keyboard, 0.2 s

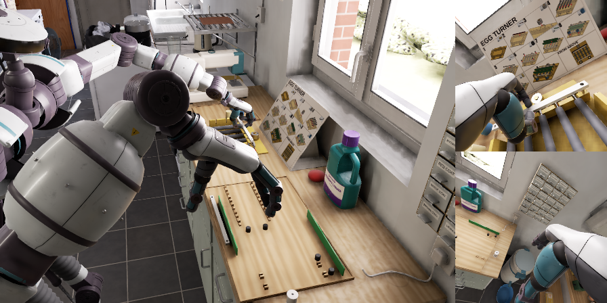R 10 443 540, 0 100 0, 100 0 4, 119, tips 21 -14 152, 30 130 154, 6 130 155. L 85 854 1627, 7 100 0, -94 6 -33, 0, tips 24 -43 133, 27 -72 136, 9 -56 78. Base. Camera 922, 0 52 85, 100 -1 0

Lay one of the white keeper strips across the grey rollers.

L> f5 x1
